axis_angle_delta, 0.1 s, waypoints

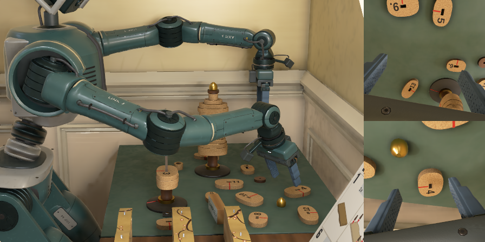R 648 -122 67, 35 26 -90, -58 81 1, 68. L 638 209 181, 0 0 -100, -3 -100 0, 102. Base. Camera 317 -1600 644, 4 96 -27, 100 -4 0

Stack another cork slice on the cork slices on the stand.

right position: 3.6 3.5 -2.5; rotation: -0.09 0.05 -0.99 7.8
left position: 0.0 0.1 0.0; rotation: 0.99 0.06 0.09 0.2
base: -0.1 0.0 0.0
